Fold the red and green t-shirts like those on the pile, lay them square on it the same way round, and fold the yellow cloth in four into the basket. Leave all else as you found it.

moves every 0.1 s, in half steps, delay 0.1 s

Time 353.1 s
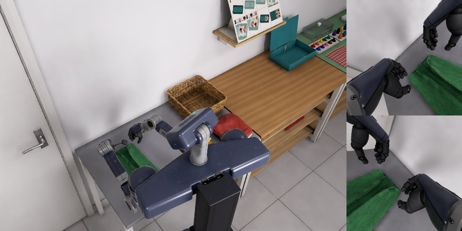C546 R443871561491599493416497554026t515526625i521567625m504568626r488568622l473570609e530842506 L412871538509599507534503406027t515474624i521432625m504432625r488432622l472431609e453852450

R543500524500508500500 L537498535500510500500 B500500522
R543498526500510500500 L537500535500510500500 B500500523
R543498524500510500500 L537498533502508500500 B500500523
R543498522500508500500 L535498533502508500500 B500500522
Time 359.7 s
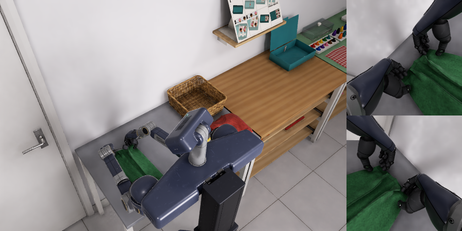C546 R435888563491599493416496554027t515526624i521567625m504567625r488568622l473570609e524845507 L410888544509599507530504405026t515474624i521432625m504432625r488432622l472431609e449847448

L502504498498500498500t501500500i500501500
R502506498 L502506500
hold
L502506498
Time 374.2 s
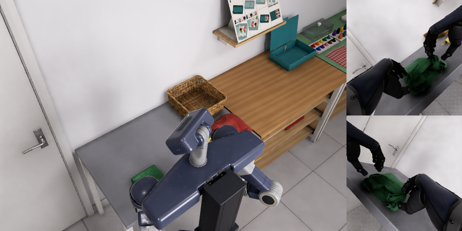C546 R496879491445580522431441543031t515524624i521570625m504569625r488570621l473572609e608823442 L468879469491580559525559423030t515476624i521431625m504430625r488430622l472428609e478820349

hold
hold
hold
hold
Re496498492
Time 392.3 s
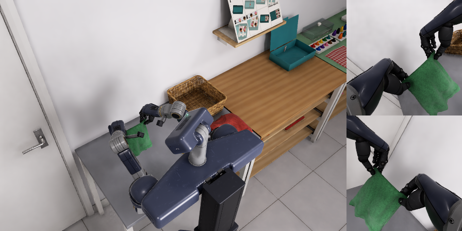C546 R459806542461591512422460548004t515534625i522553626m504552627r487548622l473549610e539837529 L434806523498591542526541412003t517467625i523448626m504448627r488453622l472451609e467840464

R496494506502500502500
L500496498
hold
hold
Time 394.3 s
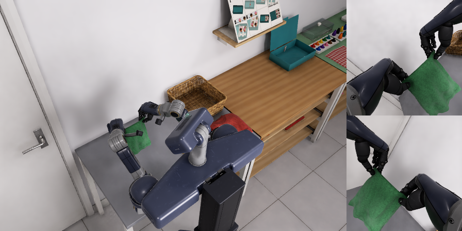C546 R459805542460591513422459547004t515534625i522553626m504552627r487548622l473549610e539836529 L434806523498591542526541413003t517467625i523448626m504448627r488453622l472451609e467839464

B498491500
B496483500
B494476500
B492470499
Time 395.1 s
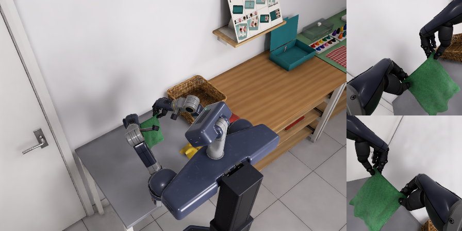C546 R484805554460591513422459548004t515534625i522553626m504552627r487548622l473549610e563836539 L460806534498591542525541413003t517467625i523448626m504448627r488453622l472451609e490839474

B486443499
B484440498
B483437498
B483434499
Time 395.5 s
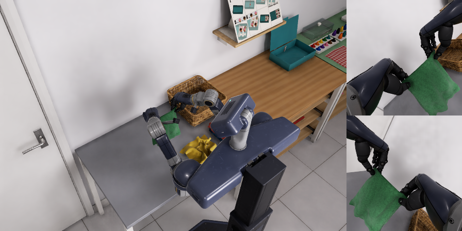C546 R507805563460591513422459548004t515534625i522553626m504552627r487548622l473549610e588836549 L482806544498591542525541412003t517467625i523448626m504448627r488453622l472451609e515839485

B483432499
B483432498
B483432498
B483432498
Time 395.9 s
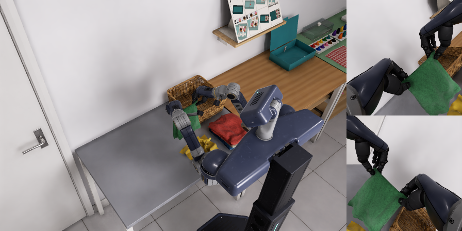C546 R537805576460591513423459548004t515534625i522553626m504552627r487548622l473549610e617836561 L512806557498591542525541412003t517467625i523448626m504448627r488453622l472451609e544839497

B483433499
B483436499
B484439499
B485442498
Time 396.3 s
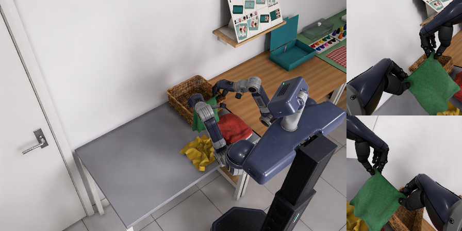C546 R565805587460591513423459549004t515534625i522553626m504552627r487548622l473549610e644836572 L539805569498591542524541412003t517467625i523448626m504448627r488453622l472451609e571839509

B487446498
B488451499
B489456499
B490462499
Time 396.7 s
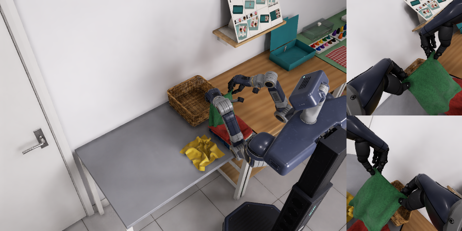C546 R586806597460591513423459549004t515534625i522553626m504552627r487548622l473549610e666836581 L561806578499591542524541412003t517467625i523448626m504448627r488453622l472451609e592839517

R498498494 L498498494 B492469499
B494475500
B495481500
B497488500
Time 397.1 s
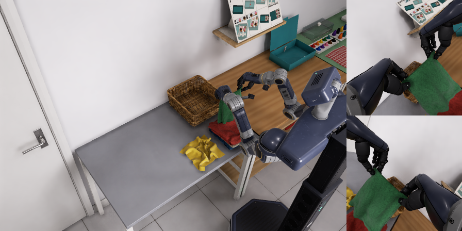C546 R597805601460591513423459549004t515534625i522553626m504552627r487548622l473549610e677836585 L572805582499591542524541412003t517467625i523448626m504448627r488453622l472451609e603839522

hold
hold
hold
hold
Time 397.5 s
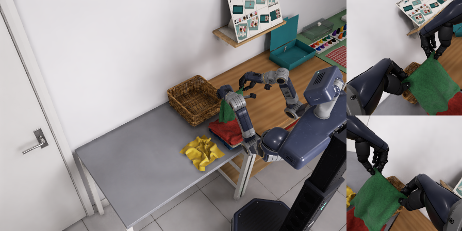C546 R597806601460591514423459549004t515534625i522553626m504552627r487548622l473549610e678836586 L572806582499591542524541412003t517467625i523448626m504448627r488453622l472451609e604839523

hold
hold
hold
hold
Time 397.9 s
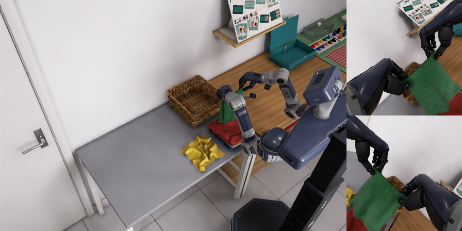C546 R598805601460591514423459549004t515534625i522553626m504552627r487548622l473549610e678836586 L573805583499591542524541412003t517467625i523448626m504448627r488453622l472451609e604839523

hold
hold
hold
hold
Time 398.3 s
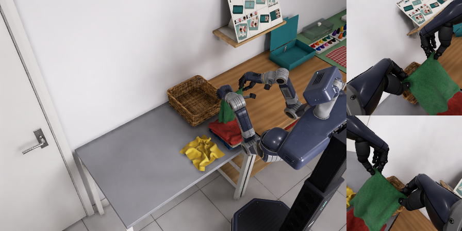C546 R598805601460591513423459549004t515534625i522553626m504552627r487548622l473549610e678836586 L573805583499591542524541412003t517467625i523448626m504448627r488453622l472451609e604839523

hold
hold
hold
R498500502 L496500502
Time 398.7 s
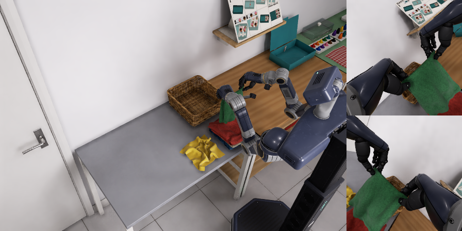C546 R598805601460591514423459549004t515534625i522553626m504552627r487548622l473549610e678836586 L573805583499591542524541412003t517467625i523448626m504448627r488453622l472451609e604839523

R494502508 L494502510
R487506520 L487506520498500500500
R481510529498502498500 L481510529
R477514535 L475514535498500498500
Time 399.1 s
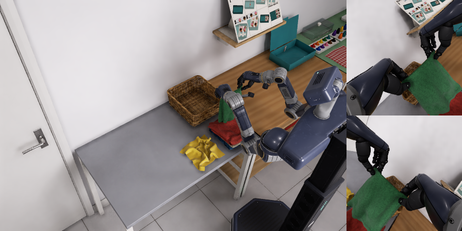C546 R595807606461591513423460550004t515534625i522553626m504552627r487548622l473549610e677836586 L570807587499591541524540411003t517467625i523448626m504448627r488453622l472451609e603839523

R474518539498502498500 L472518539498502498500
R474524539498500498500 L472522539498502500500
R474526539498500498500 L474526539498500500500
R477528537 L477528537498500500500
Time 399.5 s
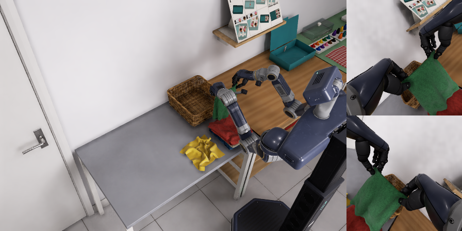C546 R589812615463592511422463551004t515534625i522553626m504552627r487548622l473549610e677835586 L564812596501592539523538410003t517467625i523448626m504448627r488453622l472451609e601837524

R477530535500502498500 L477530537496500500500
R479534533498502498500 L477534535
R479536531498500498500 L479538531498498500500
R485542523 L485544521
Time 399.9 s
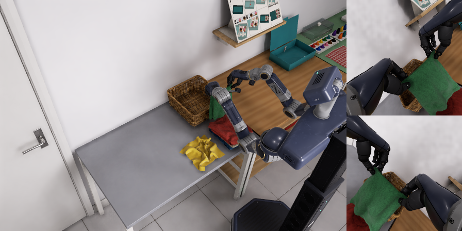C546 R584820623465593510422465552004t515534625i522553626m504552627r487548622l473549610e676836586 L558820604501593536524535409003t517467625i523448626m504448627r488453622l472451609e599837524

R492548512 L492548512500500500500
R502552498 L500550496
R511550486502500502500 L509548484504500500500
R519540473504500504500 L519540471506500500500
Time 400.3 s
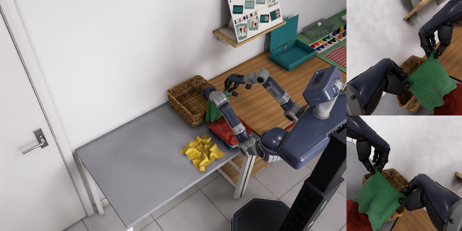C546 R584831623465593510422465551004t515534625i522553626m504552627r487548622l473549610e679841581 L558831605501593537524535409003t517467625i523448626m504448627r488453622l472451609e601842519

R527530463504500504500 L528530461506500502500e528534455
R532520455504500504500 L532520455506500502500
R534514453504500506500 L534514453506500502500
R534512453504500506500e532530449 L532512453508500502500
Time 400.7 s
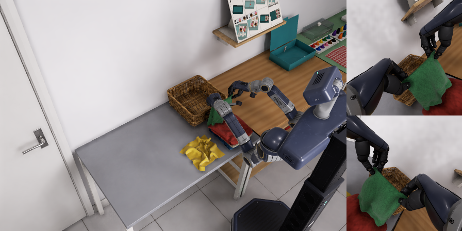C546 R591837614460591513424459550004t515534625i522553626m504552627r487548622l473549610e685849570 L565837595499591542523541412003t517467625i523448626m504448627r488453622l472451609e607850507

R532512453504500506500e532528445 L530514453508500502500
R530510457506500508500e526526443 L530512457508500500500
R525510463504500506500e520522443 L525510463508500500500
R519508475502500504500e514514459 L519506475506500502500
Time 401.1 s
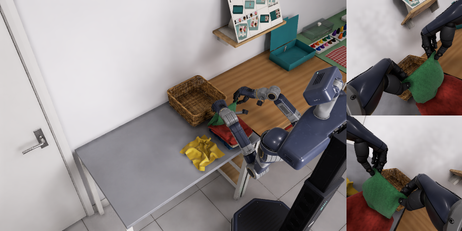C546 R596839606456588516426454549004t515534625i522553626m504552627r487548622l473549610e691855557 L571839587498589546523546414003t517466625i523448626m504448627r488453622l472451609e610856493

R511504484502500502500 L511504484
R504502492 L506502492
hold
hold
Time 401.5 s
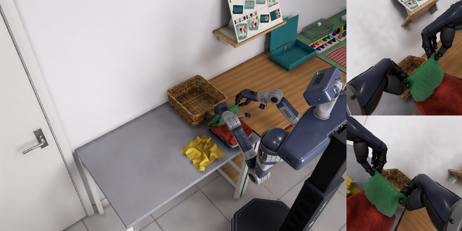C546 R597840604455588517426453549004t515534625i522553626m504552627r487548622l473549610e692856553 L572840586498588547523547414003t517466625i523448626m504448627r488453622l472451609e610857490

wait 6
R502498498
hold
hold
hold
R504500494500500502500 L502500494502502500500
R506502490502500502500 L504504488504502500500
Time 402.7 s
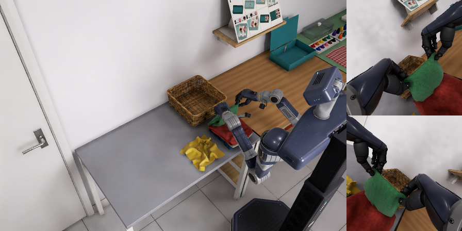C546 R598840604455588517426453549004t515534625i522553626m504552627r487548622l473549610e692856553 L572840586498588547522547414003t517466625i523448626m504448627r488453622l472451609e610857489

R511506482504498504500 L511506480506500500500
R517510475504498506500 L517510475508500500500
R521514469504500508500 L519514469510500502500
R523518465506500508500 L521518465510500502500
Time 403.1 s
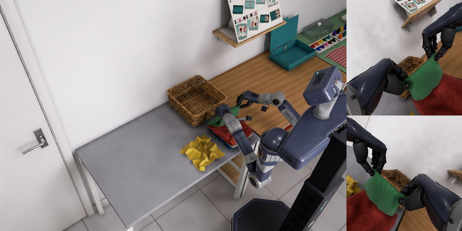C546 R601842599451585519428448547004t515534625i522553626m504552627r487548622l473549610e695858541 L575842581497585552522552417003t517466625i523448626m504448627r488453622l472451609e611858478

R523520465506500508500 L521520465510502502500
R523522469506500508500 L521522467510502500500
R521524471506500508500 L523524469510500500500
R521526471506500508500 L521526471510500502500
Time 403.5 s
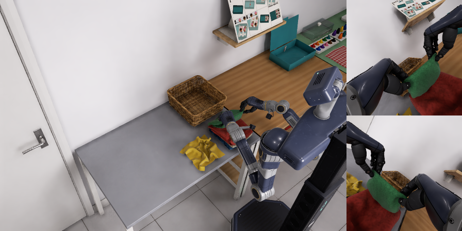C546 R605846593447582522431443545004t515534625i522553626m504552627r487548622l473549610e698857521 L579846575497582558521557420003t517466625i523448626m504448627r488453622l472451609e610857460

R521528471506500508500 L521528471510500502500
R521530471504500506500 L519530473510500502500
R519530473504500506500 L519532473508500502500
R519532475506500508500 L519532475508500502500
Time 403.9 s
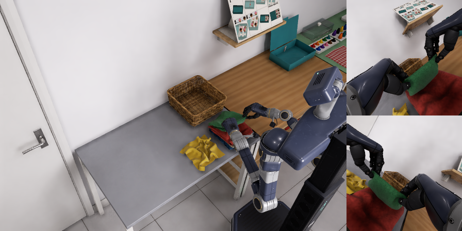C546 R609852587442578525435438543003t515534625i522553626m504552627r487548622l473549610e701852505 L583852569495577563520563425003t517466625i523448626m504448627r488453622l472451609e609853444

R519534477506500508500 L517534477508500502500
R519534479504500506500e529478469 L519534477508500502500
R517534479504500506500e531480479 L517534477508500502500
R517536479504500506500e535484485 L515534479508500502500
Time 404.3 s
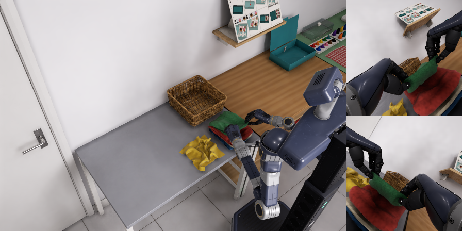C546 R613860582438573528439432540003t515534625i522553626m504552627r487548622l473549610e708847498 L587861563494573568519568429003t517466625i523448626m504448627r488453622l472451609e608848434

R515532481 L517532481
R515526485 L515526483500500500500
R511516486500500498500 L510516488498500500500
R506508490 L506508492498500500500
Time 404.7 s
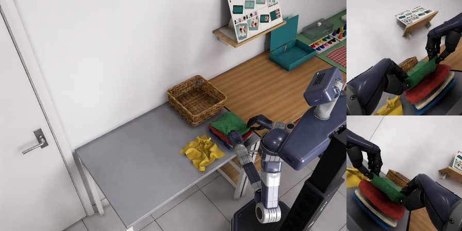C546 R616866579437572529440431540003t515534625i522553626m504552627r487548622l473549610e713845496 L589866560493572569519569430003t517466625i523448626m504448627r488453622l472451609e608845430

R502502496 L504504496498500500500
hold
L500498500
hold
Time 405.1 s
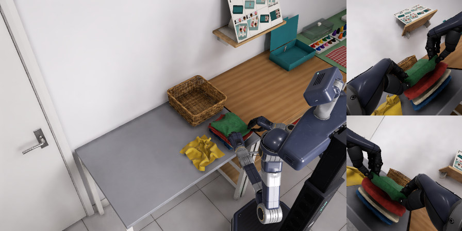C546 R616867578437572529439431540003t515534625i522553626m504552627r487548622l473549610e713844495 L590867559493572569519568430003t517466625i523448626m504448627r488453622l472451609e608845429

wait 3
R502500500
L502500502
hold
hold
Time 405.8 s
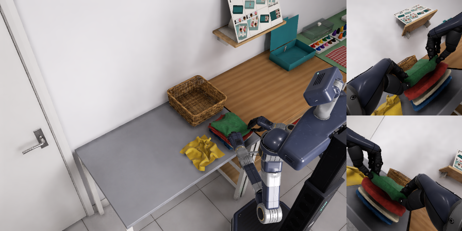C546 R616867578437572529439431540003t515534625i522553626m504552627r487548622l473549610e713844495 L590867560493572569519568430003t517466625i523448626m504448627r488453622l472451609e608845430

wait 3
Rt501517495i498489496m501495497r500501500l499502500 Lt500482494i497511496m501506497r500498500l499498500
R502500500498500498500t500506497i499501499m500505498r499510501l498511501 Lt499494497i498499499m500496498r500493500l497490501
Rt500493500i500514500m500518501r499520500l499519501 L502498498498500500500t498507500i499487501m500484499r499483500l499482501
Rt500488500i500517499m500513499r500520500l500521500 L502500496t499511500i500482500m500486500r500481500l501481500
